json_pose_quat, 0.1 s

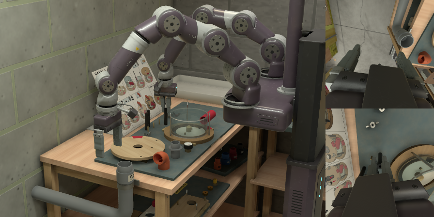R 529 -151 86, 3 -11 -99, -97 -26 0, 13. L 398 504 179, 0 0 -100, 0 -100 0, 94. Base. Camera -494 1801 876, 44 -83 -34, -88 -47 0
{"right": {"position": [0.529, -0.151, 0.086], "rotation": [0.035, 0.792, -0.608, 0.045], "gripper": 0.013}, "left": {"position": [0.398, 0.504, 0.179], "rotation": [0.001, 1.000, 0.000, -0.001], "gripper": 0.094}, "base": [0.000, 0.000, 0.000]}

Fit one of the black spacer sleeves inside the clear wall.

{"right": {"gripper": 0.000}}
